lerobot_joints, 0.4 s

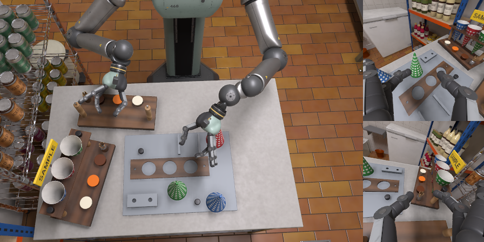R joints 17 50 -24 140 25 -89 101, 573 -324 220, 86 -29 -42, -12 -92 38, 40, tips 0 -30 145, 23 103 129, 0 28 147, -23 102 129. L joints 58 22 -39 91 -56 -31 161, 731 -18 213, 64 -59 -49, -69 -73 -2, 54, tips 0 38 145, 23 -100 132, 0 -33 147, -23 -100 132. Torso joints 710. Base. Camera 1059 -72 1255, -39 2 -92, 4 100 1
{"right_j1.pos": 17.0, "right_j2.pos": 49.9, "right_j3.pos": -24.4, "right_j4.pos": 139.6, "right_j5.pos": 24.8, "right_j6.pos": -89.2, "right_j7.pos": 101.1, "right_grip.pos": 32, "right_thumb_x.pos": 0.0, "right_thumb_y.pos": -29.8, "right_thumb_z.pos": 144.8, "right_index_x.pos": 23.0, "right_index_y.pos": 102.8, "right_index_z.pos": 128.7, "right_middle_x.pos": 0.0, "right_middle_y.pos": 28.2, "right_middle_z.pos": 147.0, "right_ring_x.pos": -23.0, "right_ring_y.pos": 102.3, "right_ring_z.pos": 129.2, "left_j1.pos": 58.4, "left_j2.pos": 22.2, "left_j3.pos": -39.4, "left_j4.pos": 90.6, "left_j5.pos": -56.0, "left_j6.pos": -31.5, "left_j7.pos": 161.1, "left_grip.pos": 43, "left_thumb_x.pos": 0.0, "left_thumb_y.pos": 38.3, "left_thumb_z.pos": 144.9, "left_index_x.pos": 23.0, "left_index_y.pos": -99.9, "left_index_z.pos": 131.7, "left_middle_x.pos": 0.0, "left_middle_y.pos": -33.4, "left_middle_z.pos": 146.7, "left_ring_x.pos": -23.0, "left_ring_y.pos": -99.9, "left_ring_z.pos": 131.7, "t1.pos": 709.9, "forward.pos": 0.0, "left.pos": 0.0, "turn_left.pos": 0.0}

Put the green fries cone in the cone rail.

{"right_j1.pos": 17.5, "right_j2.pos": 49.2, "right_j3.pos": -24.9, "right_j4.pos": 139.5, "right_j5.pos": 24.3, "right_j6.pos": -88.7, "right_j7.pos": 100.4, "right_grip.pos": 32, "right_thumb_x.pos": 0.0, "right_thumb_y.pos": -29.8, "right_thumb_z.pos": 144.7, "right_index_x.pos": 23.0, "right_index_y.pos": 102.9, "right_index_z.pos": 128.6, "right_middle_x.pos": 0.0, "right_middle_y.pos": 28.1, "right_middle_z.pos": 146.5, "right_ring_x.pos": -23.0, "right_ring_y.pos": 102.4, "right_ring_z.pos": 129.7, "left_j1.pos": 58.6, "left_j2.pos": 14.7, "left_j3.pos": -41.4, "left_j4.pos": 79.6, "left_j5.pos": -47.8, "left_j6.pos": -38.6, "left_j7.pos": 155.4, "left_grip.pos": 43, "left_thumb_x.pos": 0.0, "left_thumb_y.pos": 36.8, "left_thumb_z.pos": 145.0, "left_index_x.pos": 23.0, "left_index_y.pos": -102.4, "left_index_z.pos": 129.3, "left_middle_x.pos": 0.0, "left_middle_y.pos": -34.8, "left_middle_z.pos": 146.9, "left_ring_x.pos": -23.0, "left_ring_y.pos": -102.4, "left_ring_z.pos": 129.3, "t1.pos": 710.3, "forward.pos": 0.0, "left.pos": 0.0, "turn_left.pos": 0.0}
